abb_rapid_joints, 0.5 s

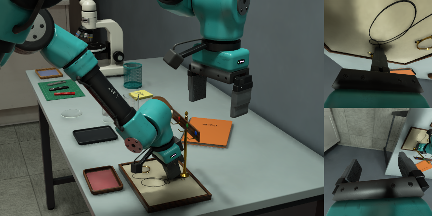R joints -8 19 96 -21 70 16, 578 -314 381, 0 0 -100, 0 100 0, 94. L joints -17 63 89 -61 23 57, 765 3 30, 35 -7 -93, 21 98 0, 0. Camera -59 -878 698, 62 70 -37, 75 -66 1
T_ROB_R: MoveAbsJ [-8.0,18.8,95.7,-21.2,69.7,16.2], vmax, fine, tool0;
T_ROB_R: g_MoveTo 94.0;
T_ROB_L: MoveAbsJ [-16.6,63.3,88.9,-60.7,22.9,56.9], vmax, fine, tool0;
T_ROB_L: g_MoveTo 0.0;

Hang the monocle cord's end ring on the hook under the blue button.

T_ROB_L: MoveAbsJ [-17.2,59.4,94.4,-66.6,21.4,63.1], vmax, fine, tool0;
